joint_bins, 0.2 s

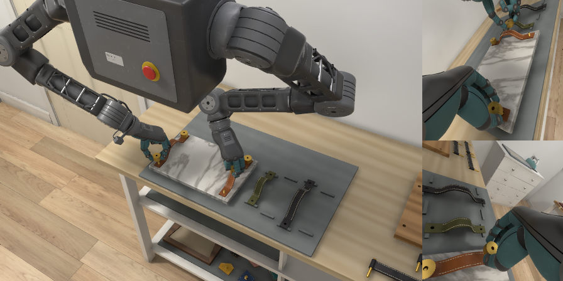R joints 42 27 -110 115 59 -103 -131, 124 -131 98, 0 0 -100, -57 -82 0, 20, tips 15 29 124, 24 64 125, 6 66 125, -10 41 59. L joints -35 57 -59 126 -44 -36 58, 68 133 71, 0 0 -100, -73 68 0, 20, tips 15 -28 125, 24 -63 125, 6 -63 125, -10 -42 59. Torso joints 553. Base. Camera -665 -621 1094, 59 43 -69, 54 -84 -6

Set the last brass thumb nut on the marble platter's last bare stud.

126 111 104 121 119 131 126 15 128 128 128 128 128 128 128 128 128 128 128 128 128 127 128 127 128 128 128 14 128 128 128 128 128 128 128 128 128 128 128 128 129 128 128 128
